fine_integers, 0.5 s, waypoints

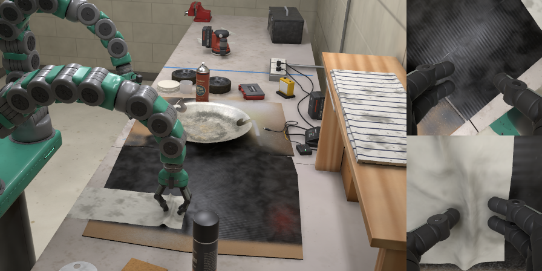R 728 -225 22, 0 0 -100, 100 2 0, 29, tips 0 -24 146, 12 23 147, -12 22 147. L 535 94 195, 33 -26 -91, -63 -78 0, 41, tips 0 30 145, 12 -29 146, -12 -29 146. Camera 967 -1474 930, -11 88 -45, 99 13 3
72837,-22521,2161,-21986,-22385,21,2929,0,-2401,14551,1151,2250,14677,-1152,2225,14684,53482,9362,19488,27698,-9833,6118,4144,0,2990,14541,1151,-2870,14627,-1152,-2859,14639

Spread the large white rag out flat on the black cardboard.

73400,-22537,2092,-21989,-22385,26,2982,0,-2405,14472,1152,2314,14721,-1151,2276,14721,53482,9358,19488,27696,-9834,6115,4186,0,2999,14538,1152,-2848,14624,-1152,-2909,14676
